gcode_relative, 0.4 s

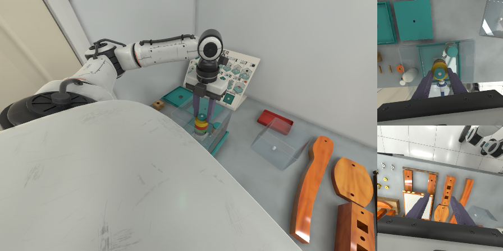R 469 -298 259, 20 6 -98, -28 96 0, 67. L 387 347 182, -1 0 -100, 34 -94 0, 47. Base. Head 54 49. Camera 115 63 570, 38 53 -75, 81 -58 0

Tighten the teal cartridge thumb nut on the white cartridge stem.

T2 G91 G1 X-0.3 Y-0.3 Z0.1 A0.1 B-0.1 C0.5 S28.9
